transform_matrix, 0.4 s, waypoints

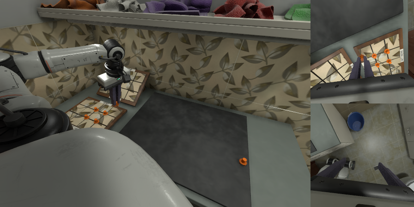R 419 -336 220, 0 0 -100, 0 -100 0, 128. L 260 623 71, -6 23 -97, -96 -28 0, 12. Base. Head 56 38. Camera 118 72 476, 44 65 -62, 83 -56 0
right matrix: 1.000 -0.002 0.000 0.419 -0.002 -1.000 0.002 -0.336 0.000 -0.002 -1.000 0.220; gripper: 0.128
left matrix: 0.272 -0.960 -0.063 0.260 -0.933 -0.279 0.228 0.623 -0.236 -0.003 -0.972 0.071; gripper: 0.012
base: 0.000 0.000 0.000
head: 0.978 0.663

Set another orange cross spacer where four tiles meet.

right matrix: 1.000 -0.002 0.000 0.419 -0.002 -1.000 0.001 -0.336 0.000 -0.001 -1.000 0.219
left matrix: 0.447 -0.887 -0.114 0.172 -0.861 -0.461 0.213 0.701 -0.242 0.003 -0.970 0.067; gripper: 0.008
